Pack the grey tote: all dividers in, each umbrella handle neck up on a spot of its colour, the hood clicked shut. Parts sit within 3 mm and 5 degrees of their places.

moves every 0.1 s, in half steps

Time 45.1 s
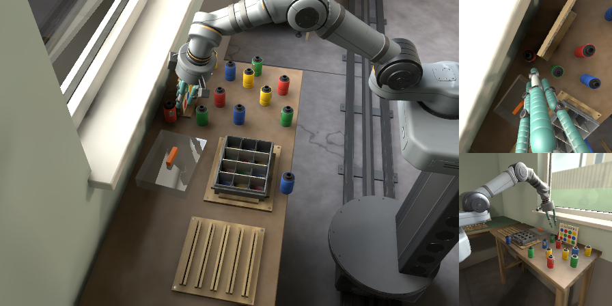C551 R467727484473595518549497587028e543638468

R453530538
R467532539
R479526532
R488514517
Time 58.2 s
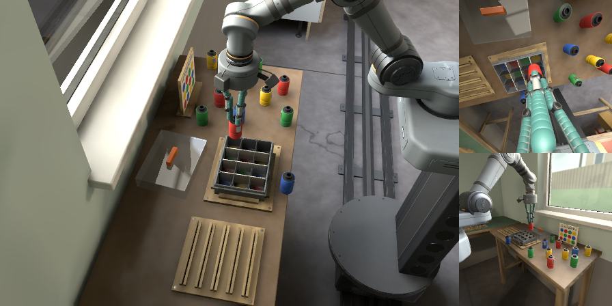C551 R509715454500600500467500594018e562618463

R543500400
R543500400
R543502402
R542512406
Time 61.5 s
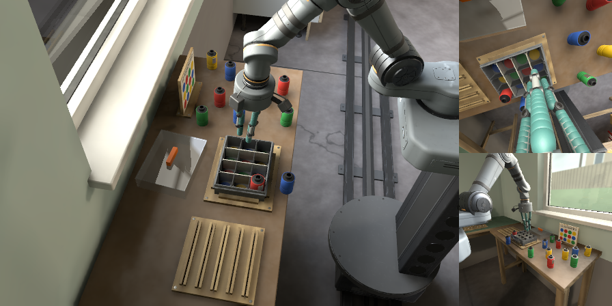C551 R515729457494600503476495597024e564617460

R475502603503508506500
R477500600504508504500
R475500601504508504500
R475500601503508506500
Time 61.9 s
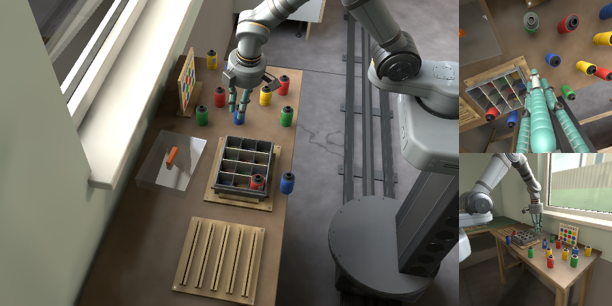C551 R510730479491599506482493598024e562618472

R475502603503508506510
R475500603503510506500
R475500601503508506500
R475500601503508506500
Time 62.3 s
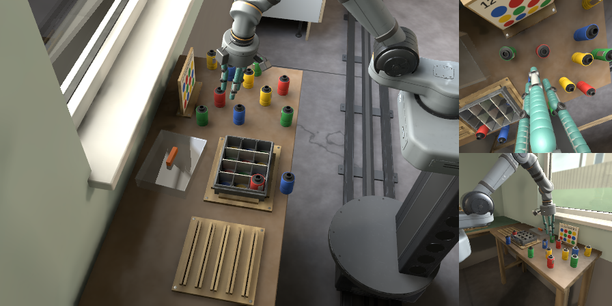C551 R504730502488599507488491599034e560621485

R477502602503508506500
R477502602503508506500
R475500603503508506500
R475500601503508506500
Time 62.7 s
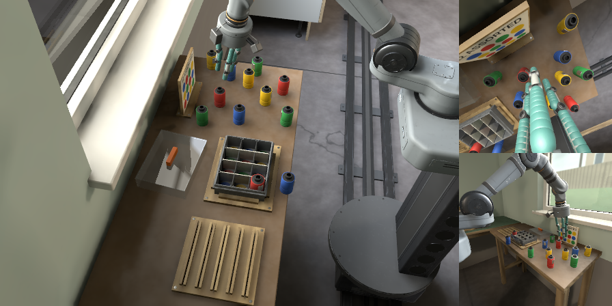C551 R499730524485598509495490599034e558627498

R475500603503508506500
R475502603503508506500
R475502601503508508500
R475504599501508508500
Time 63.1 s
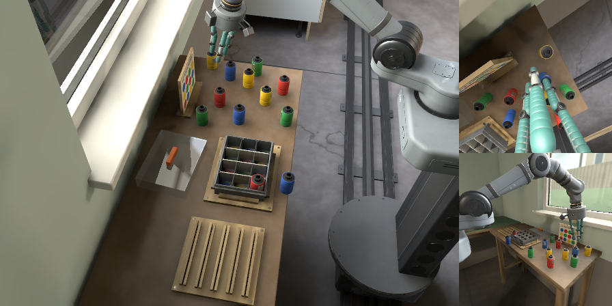C551 R493731546482598511501489599034e556637511

R476506595501508506500
R480518570502506504500
R482526542
R488518517
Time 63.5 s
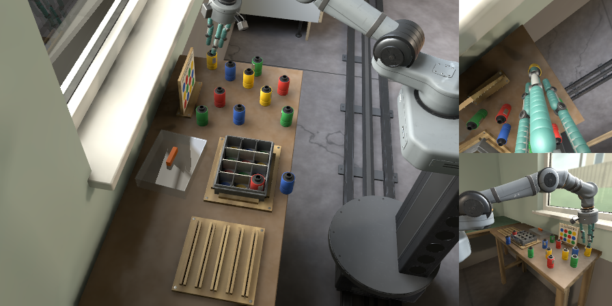C551 R490735559481597512505489599034e554652520

hold
hold
hold
hold
hold
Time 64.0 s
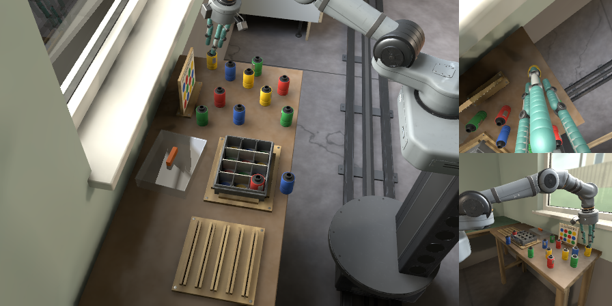C551 R489735560480597512505488599034e554652520

hold
R498500500
hold
hold
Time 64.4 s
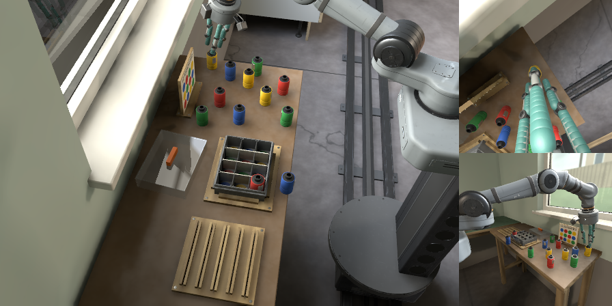C551 R489735560480597512505488599034e554653520

hold
R496520502500500500494
R492538505
R492532505
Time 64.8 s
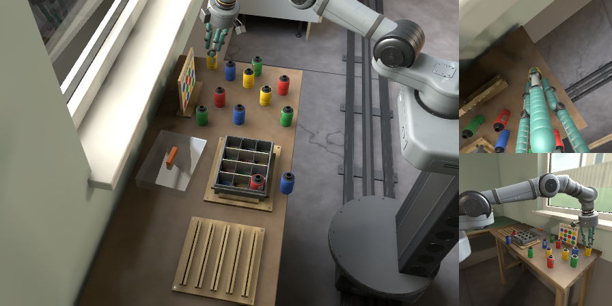C551 R488740560481597512505488599028e553657521

R494512503500500502480
hold
R500500498
hold
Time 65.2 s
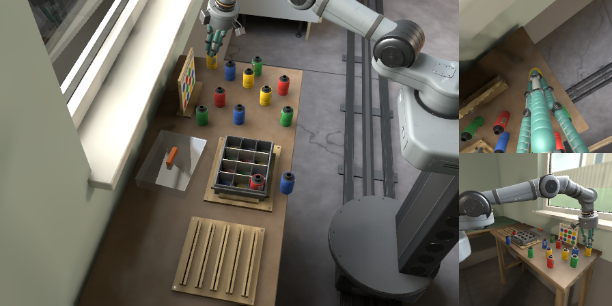C551 R488741560480597513505488599019e552657521

hold
hold
R500496500
R502476498
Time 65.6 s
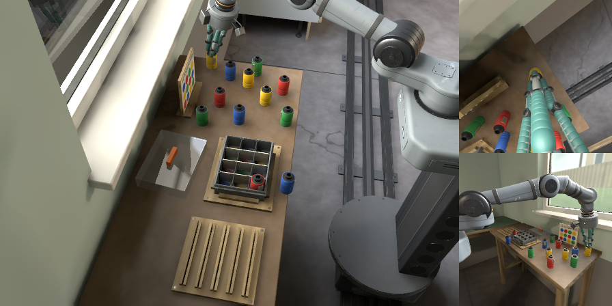C551 R488740560480597512505488599018e552657521

R508450495
R513424493
R517408488
R521414468
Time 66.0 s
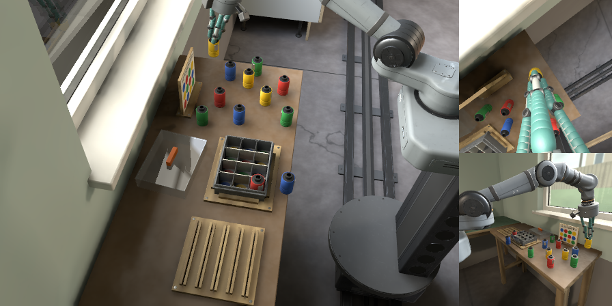C551 R491723558479597513505488599018e556646519

R525430446
R529458421500500496500
R532482405
R531498401498500496500
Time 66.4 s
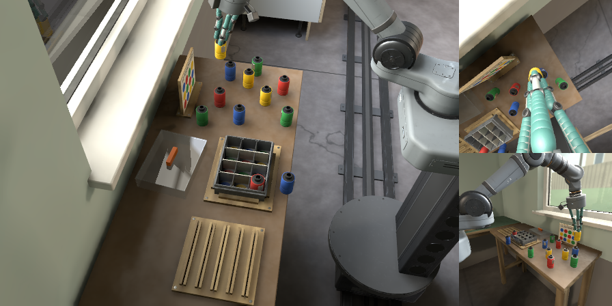C551 R497715540480597513505488599018e562628508

R531500399
R531500401
R533500401498500496500
R533502401
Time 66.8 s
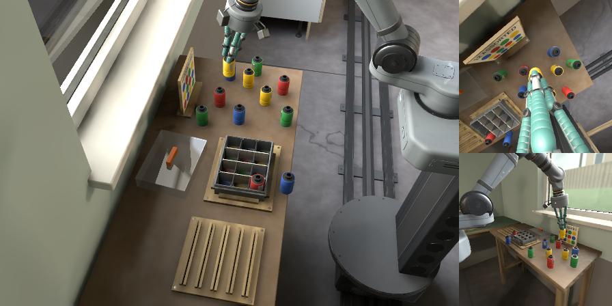C551 R503715521481597512505489599018e568618494

R531502401
R531500401498500496500
R531500401
R531500401
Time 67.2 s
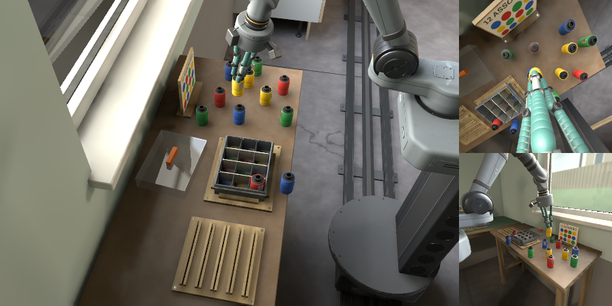C551 R510715499482598511505489599018e573612481

R529500401498500498500
R529500401498500496500
R531500401
R531500403498500498500
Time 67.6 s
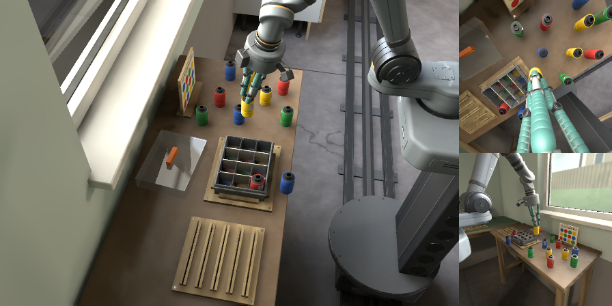C551 R517715478484598511505490599018e578609469

R531500401498498498500
R531500401498498496500
R531502403
R530514409498500498500
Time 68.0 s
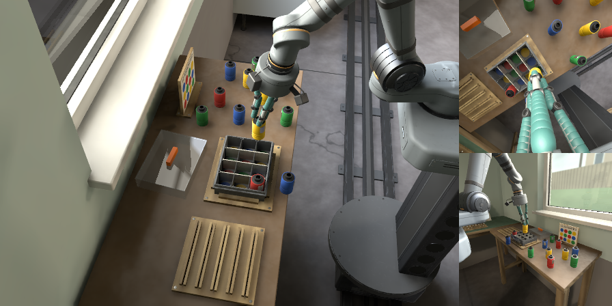C551 R525716454485598510504491599018e582607458

R525526419
R514538451498500498500
R505542484
R500528500
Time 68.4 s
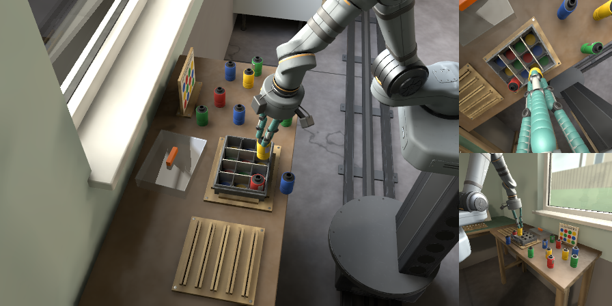C551 R527723445486599509504491600018e579608450

hold
hold
hold
R498502502505500508500
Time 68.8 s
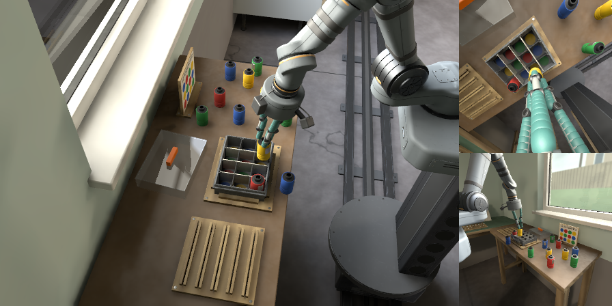C551 R527724445485598509504491600018e578609450

R500504502507500511500
R502508498507500509500
R500516498
R498532500
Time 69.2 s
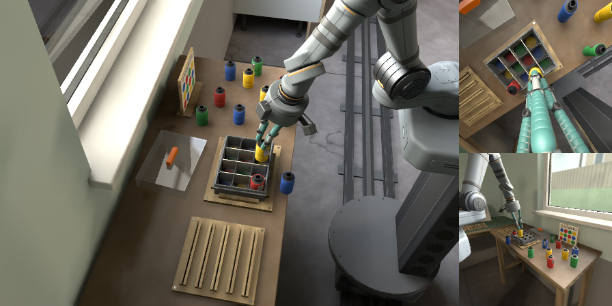C551 R527727445479597513505488599018e579609447

R500546502
R500548500
R500542498
R502524500
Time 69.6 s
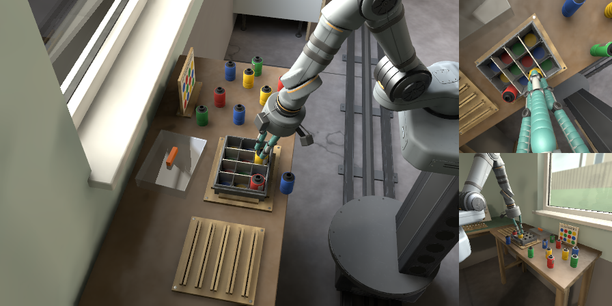C551 R527737445480597513505488599018e571613444

R500508500498500500510
R500500500500500500506
R500500500500500500500
hold
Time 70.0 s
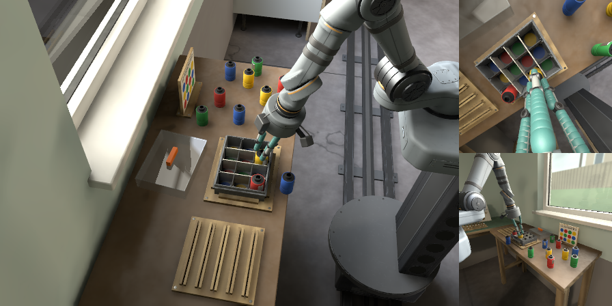C551 R528737445480597513505488599025e570613444

hold
hold
hold
R500480500
R502460500
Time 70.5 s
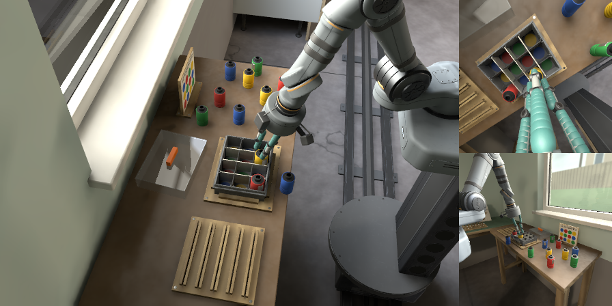C551 R527734445480597513505488599025e572612444

R515462487500494496500
R528474471497486490500
R533492463497480486500
R537504463494474482510
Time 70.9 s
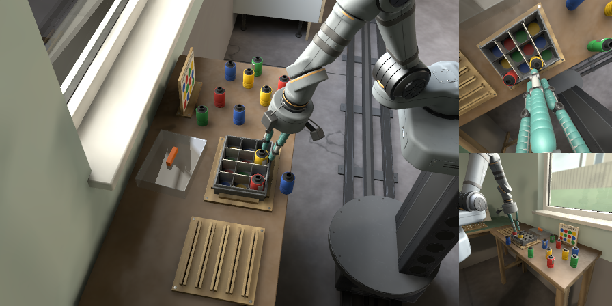C551 R534730439486599509492490599025e578609445

R537510465494472482500
R535510465492474483500
R535514463492474483500
R533518467493474485500
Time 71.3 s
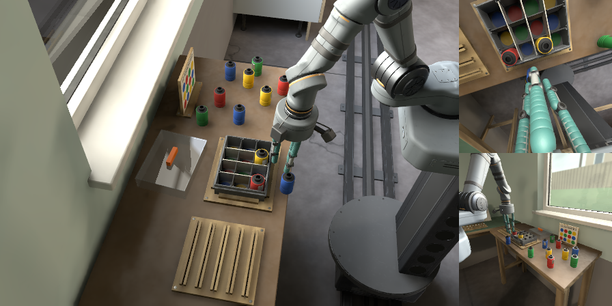C551 R541732431497600502471497596035e576610444

R526526476493484491500
R517528484
R507518493
hold
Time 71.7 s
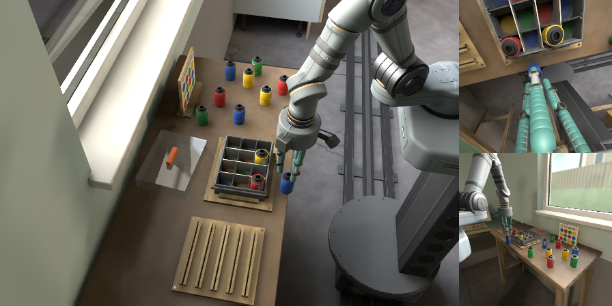C551 R544737428500600500467500594035e573613442

R500500498
hold
R500502500500500500494
R500516500
R498530500
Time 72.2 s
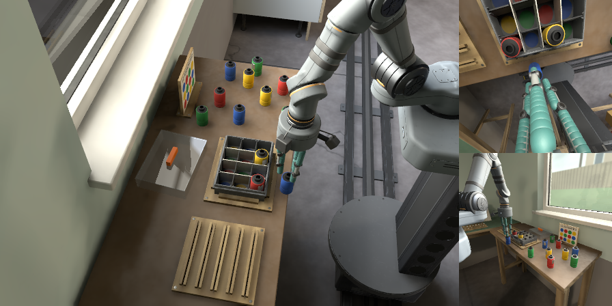C551 R545738428500600500467500594031e572613442

R498524498
R500508500500500500482
hold
R502500502
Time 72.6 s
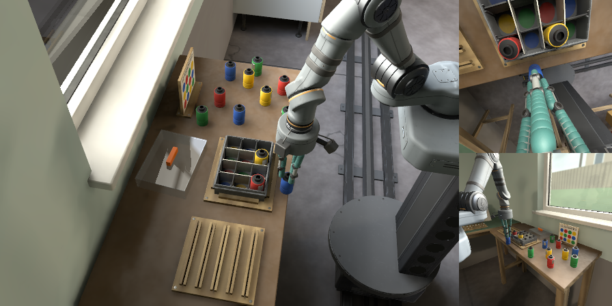C551 R544741428500600500467500594022e570615440

hold
hold
hold
R500496500
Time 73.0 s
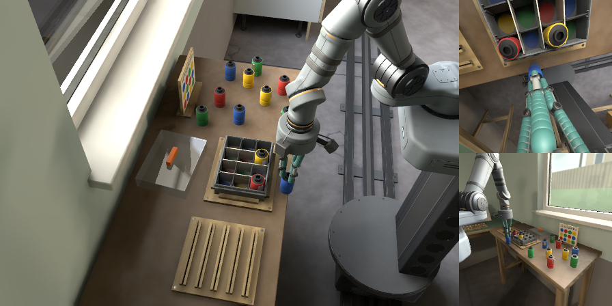C551 R545741428500600500467500594018e570615441

R500474500
R500446500
R502418500
R496404500
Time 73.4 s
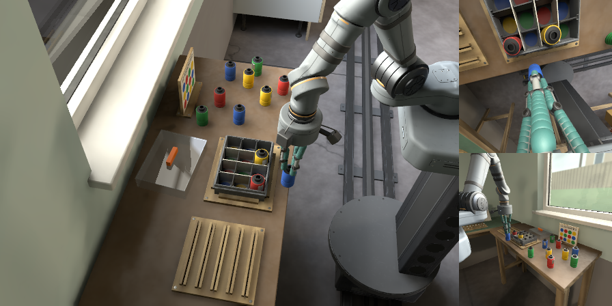C551 R545730428500600500467500594018e578610445

R466412501
R434434500
R406464501
R392490500
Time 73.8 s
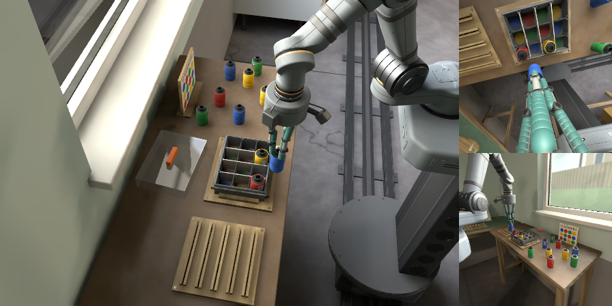C551 R532715428501600500467500594018e578609447

R388500500
R390502500
R394512500500500504500
R405524499
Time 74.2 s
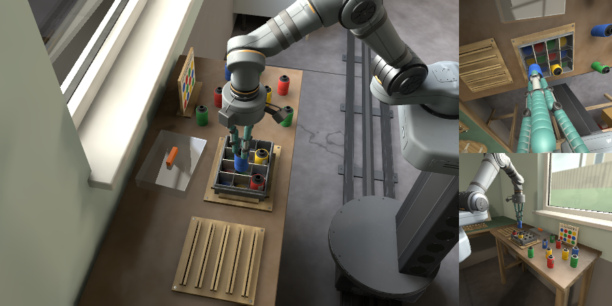C551 R509716428501600500467500594018e560621445

R440540497
R478546500
R496530500
hold
